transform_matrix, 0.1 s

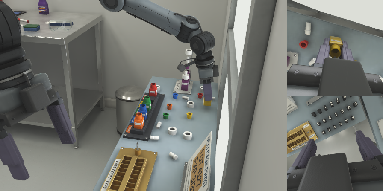R 380 -274 272, 34 0 -94, 0 -100 0, 94. L 430 475 57, 18 7 -98, 36 -93 0, 27. Base. Camera 713 -544 586, -43 78 -46, 87 49 1
right matrix: 0.939 -0.002 0.343 0.380 0.000 -1.000 -0.004 -0.274 0.343 0.004 -0.939 0.272; gripper: 0.094
left matrix: 0.913 0.363 0.185 0.430 0.356 -0.932 0.068 0.475 0.197 0.004 -0.980 0.057; gripper: 0.027
base: 0.000 0.000 0.000

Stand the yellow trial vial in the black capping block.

right matrix: 0.939 -0.002 0.343 0.379 -0.001 -1.000 -0.005 -0.274 0.343 0.004 -0.939 0.272
left matrix: 0.918 0.351 0.186 0.410 0.344 -0.937 0.066 0.464 0.197 0.004 -0.980 0.078; gripper: 0.022
